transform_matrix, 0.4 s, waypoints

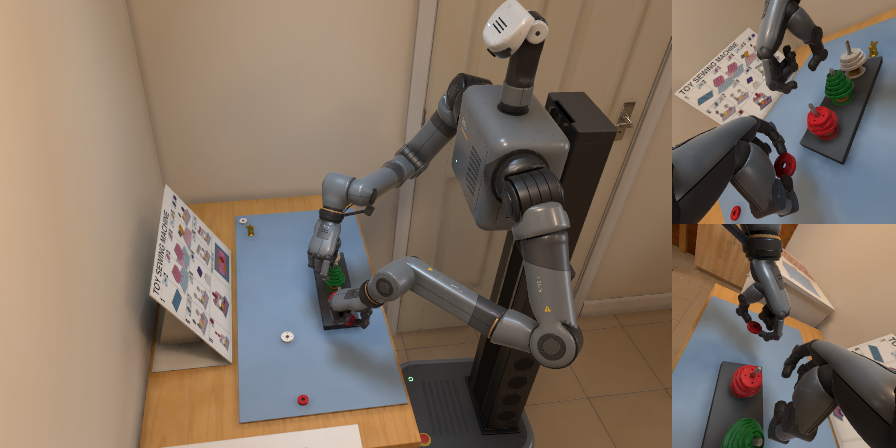R 459 29 134, 0 -1 -100, 46 89 -1, 19, tips 18 21 107, 26 70 108, 6 44 74, -13 40 66. L 418 173 98, 0 0 -100, -90 44 0, 16, tips 17 -24 108, 26 -68 109, 6 -45 66, -13 -42 58. Base. Camera 542 1134 1181, -7 -78 -63, -100 8 2
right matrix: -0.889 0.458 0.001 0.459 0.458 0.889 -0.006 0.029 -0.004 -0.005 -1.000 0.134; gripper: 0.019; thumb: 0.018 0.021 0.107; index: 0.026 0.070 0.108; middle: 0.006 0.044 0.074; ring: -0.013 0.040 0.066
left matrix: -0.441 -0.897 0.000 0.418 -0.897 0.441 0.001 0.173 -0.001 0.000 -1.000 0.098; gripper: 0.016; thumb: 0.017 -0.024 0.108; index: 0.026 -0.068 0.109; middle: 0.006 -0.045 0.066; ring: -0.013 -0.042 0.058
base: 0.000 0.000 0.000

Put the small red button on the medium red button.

right matrix: -0.682 0.732 -0.005 0.524 0.732 0.682 -0.008 -0.074 -0.003 -0.009 -1.000 0.118; gripper: 0.018; thumb: 0.017 0.022 0.108; index: 0.026 0.070 0.109; middle: 0.006 0.044 0.075; ring: -0.013 0.040 0.067
left matrix: -0.442 -0.897 -0.001 0.430 -0.897 0.442 0.000 0.082 0.001 0.001 -1.000 0.134; gripper: 0.001; thumb: 0.018 -0.026 0.106; index: 0.026 -0.064 0.108; ring: -0.013 -0.042 0.057
